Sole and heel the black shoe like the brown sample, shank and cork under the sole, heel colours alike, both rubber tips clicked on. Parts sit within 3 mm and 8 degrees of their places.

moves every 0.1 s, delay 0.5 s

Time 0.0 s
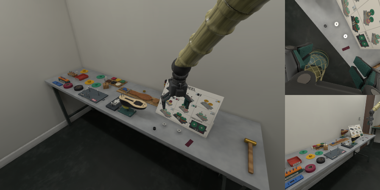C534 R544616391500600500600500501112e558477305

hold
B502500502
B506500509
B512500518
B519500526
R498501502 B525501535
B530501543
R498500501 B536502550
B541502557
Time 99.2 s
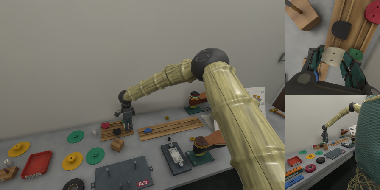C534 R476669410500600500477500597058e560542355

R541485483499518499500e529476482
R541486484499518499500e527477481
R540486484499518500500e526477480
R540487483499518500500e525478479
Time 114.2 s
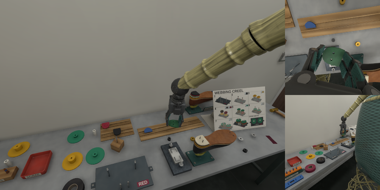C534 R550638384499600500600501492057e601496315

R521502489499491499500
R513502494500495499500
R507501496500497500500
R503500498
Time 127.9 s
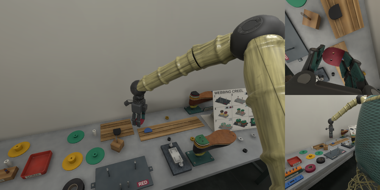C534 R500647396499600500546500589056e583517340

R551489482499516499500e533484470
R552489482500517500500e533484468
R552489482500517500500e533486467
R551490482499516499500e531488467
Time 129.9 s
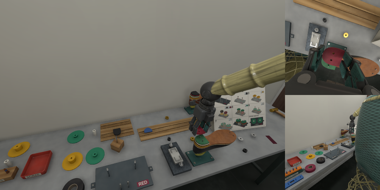C534 R574636369500600500596500527056e628499297

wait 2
R500500497
R501500493
R503501488
R504501484
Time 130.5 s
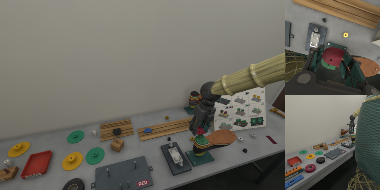C534 R574636370500600500596500527056e628499297

R504503483500501500500e505497490
R503505484e505499492
R502506489
R501507494
R500507498
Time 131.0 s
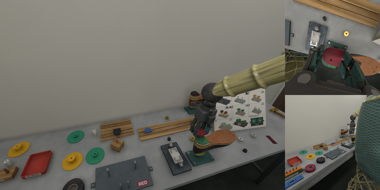C534 R575636366500600500596500527056e629498294

R500507499
R499505500
R499503500
hold
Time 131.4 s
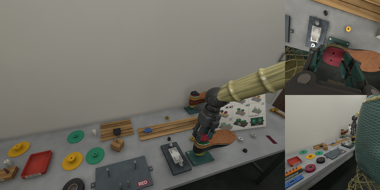C534 R576638360500600500597500526056e630497293

hold
R499500499
hold
hold
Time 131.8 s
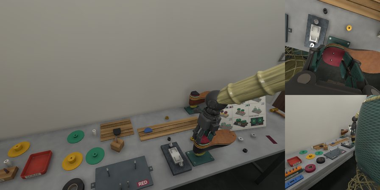C534 R577641360500600500597500526056e629498294

R499500500500500500510
R499500500500500500508
hold
hold
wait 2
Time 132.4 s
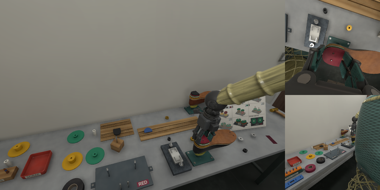C534 R576641360500600500597500526056e629498294

R500496499
R499492500
R495487502500498500500
R489485504500496500500
R478486508500492500500e494499506
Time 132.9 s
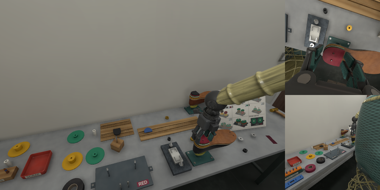C534 R576641360500600500597500526064e629498295

R467490512500488500500e488501516
R458497517500485500500e481504527
R451503519500482500500e475507534
R449507519500481500500e472510537
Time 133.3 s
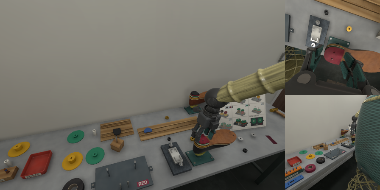C534 R574636361500600500596500529064e629496293

R449510519500481501500e470512538
R449513519501481501500e469514538
R449515519501481501500e469517536
R449515519500481501500e468519535
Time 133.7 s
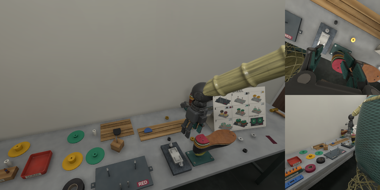C534 R557635367500600500587500549064e621498303

R450515519500481501500e468520533
R450515519501482501500e467521532
R449515519501481501500e466522531
R449515520501481500500e465523529
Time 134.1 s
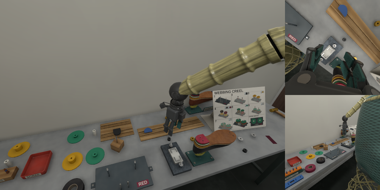C534 R535640376501600500570500572064e606504320

R449515520501481500500e465526527
R449515520501481501500
R450515519500481501500
R450516519500481501500
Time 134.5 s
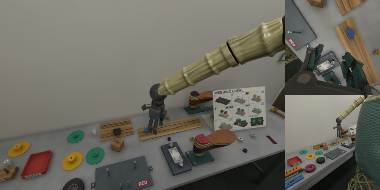C534 R513646384500600499547500588064e592513334

R451517519501482500500e464530520
R452518519501482500500e465532518
R454520518501482501500e464532516
R458520517501484501500e466530513
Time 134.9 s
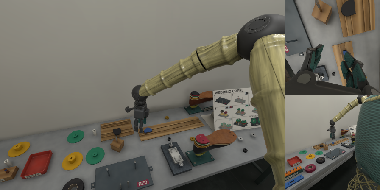C534 R491653392500600499520501598064e576524345

R463519515501486501500e469529511
R470516512501489500500e476524507
R478512509501492500500
R487508506501495500500
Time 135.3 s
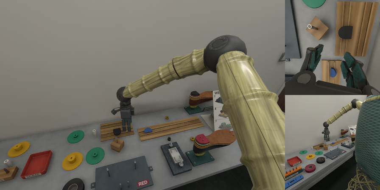C534 R470660400500600499492501600064e560538354

R493504503501497501500
R497502501
hold
hold
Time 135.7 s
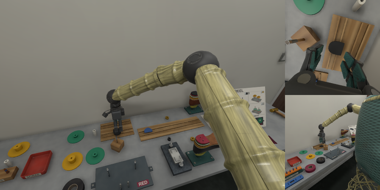C534 R456668406501600499474501597064e548549357

hold
hold
hold
hold
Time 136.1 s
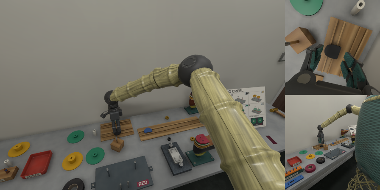C534 R455669406500600500472500596064e547551358

R501500500
hold
hold
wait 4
R500503499
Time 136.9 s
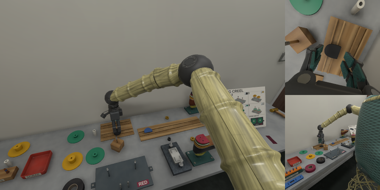C534 R455669406500600500473500596064e547550358

R500508499
R500514499
R500517500
R500517500
R500515499
R500510499e499508502
R500506500e500507502
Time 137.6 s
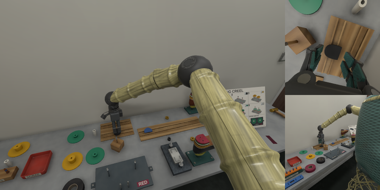C534 R455672406500600500473500596064e546552358

R500502500
hold
hold
R500500500500500500483
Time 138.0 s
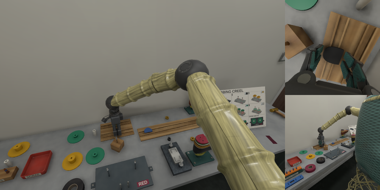C534 R455678406500600500473500596064e545556359

R500500500
hold
hold
hold
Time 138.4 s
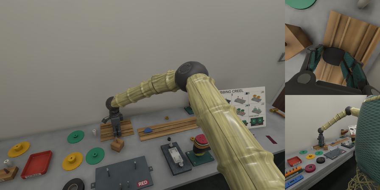C534 R455679406500600500473500596064e545557359

R500498500
R500496500
R500491500500500500490
R500487500
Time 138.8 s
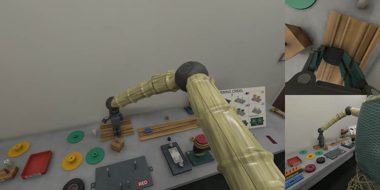C534 R455679406500600500473500596054e545557359

R500485500
R499486500
R499489500
R500492500
hold
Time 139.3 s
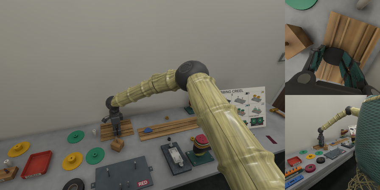C534 R455677406500600500473500596053e546554359

hold
hold
hold
R504496498500502500500
